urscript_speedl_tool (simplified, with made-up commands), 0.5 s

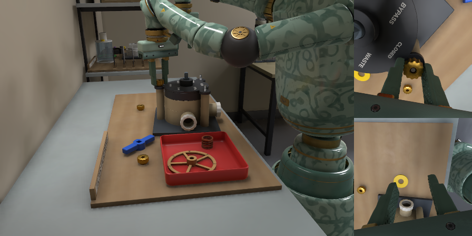R 22 152 1131, 0 100 0, 93 0 36, 44. L -58 220 862, 1 100 1, -89 1 -46, 27. Base. Camera 372, -1 37 93, 100 2 0

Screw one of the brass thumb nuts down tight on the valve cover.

right: speedl(in_tool([0.000, 0.000, 0.000, 0.00, 0.00, 0.00]), a=5)
right: rq_move(153)
left: speedl(in_tool([0.000, 0.000, -0.001, 0.00, 0.01, -0.39]), a=5)
left: rq_move(168)
set_base([0.000, 0.000, 0.000])
